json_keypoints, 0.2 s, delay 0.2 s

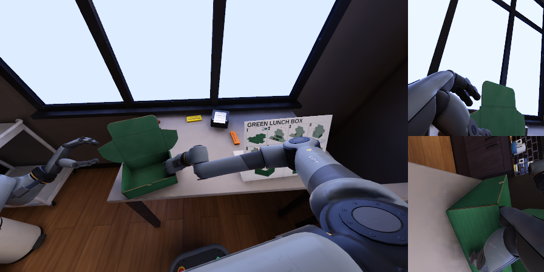R 532 41 807, 58 13 -81, -21 98 1, 5, tips 14 37 122, 25 58 124, 6 58 124, -13 57 121. L 549 317 1004, 18 -92 -34, -79 7 -60, 52, tips 17 -12 124, 27 -81 125, 6 -81 124, -16 -81 121. Base. Head -14 46. Camera 127 -19 1428, 67 -17 -72, -25 -97 0
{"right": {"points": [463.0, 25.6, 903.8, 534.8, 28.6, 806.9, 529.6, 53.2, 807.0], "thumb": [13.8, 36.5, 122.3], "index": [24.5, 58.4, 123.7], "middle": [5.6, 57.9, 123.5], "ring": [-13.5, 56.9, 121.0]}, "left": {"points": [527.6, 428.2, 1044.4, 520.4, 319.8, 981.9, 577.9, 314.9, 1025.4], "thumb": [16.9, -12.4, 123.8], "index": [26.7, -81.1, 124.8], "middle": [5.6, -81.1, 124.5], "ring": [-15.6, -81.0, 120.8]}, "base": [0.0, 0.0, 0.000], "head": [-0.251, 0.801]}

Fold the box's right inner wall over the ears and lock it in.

{"right": {"points": [459.9, 23.2, 916.2, 532.8, 25.1, 819.8, 526.8, 52.2, 819.9], "thumb": [13.8, 35.8, 122.3], "index": [24.6, 59.9, 123.7], "middle": [5.6, 59.5, 123.6], "ring": [-13.5, 58.4, 121.0]}, "left": {"points": [528.2, 427.9, 1044.0, 520.9, 319.5, 981.5, 578.4, 314.6, 1025.0], "thumb": [17.1, -12.4, 123.8], "index": [26.3, -81.5, 125.0], "middle": [5.6, -81.5, 124.5], "ring": [-15.4, -81.2, 120.9]}, "base": [-0.1, 0.0, 0.000]}
